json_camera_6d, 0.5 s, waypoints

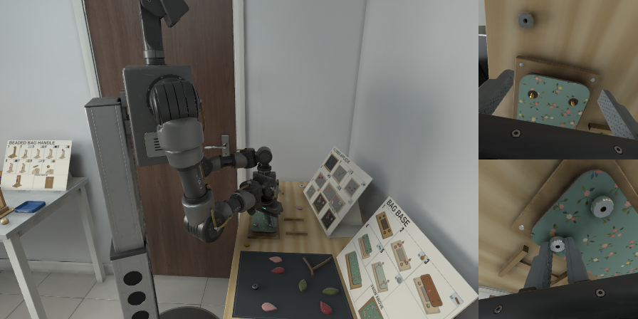R 138 269 1194, 21 82 53, -77 -20 61, 18. L 123 179 1387, 2 96 28, 100 1 -10, 110. Base. Camera 714, -2 -94 -34
{"right": {"position": [0.138, 0.269, 1.194], "rotation": [-0.609, 0.537, -0.584, -0.765, -0.204, 0.610], "gripper": 0.018}, "left": {"position": [0.123, 0.179, 1.387], "rotation": [0.094, -0.283, 0.954, 0.995, 0.010, -0.095], "gripper": 0.110}, "base": [0.000, 0.000, 0.000]}

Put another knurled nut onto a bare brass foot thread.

{"right": {"position": [0.138, 0.269, 1.194], "rotation": [-0.609, 0.535, -0.585, -0.766, -0.203, 0.610], "gripper": 0.030}, "left": {"position": [0.123, 0.179, 1.387], "rotation": [0.094, -0.283, 0.954, 0.995, 0.010, -0.095], "gripper": 0.110}, "base": [0.000, 0.000, 0.000]}
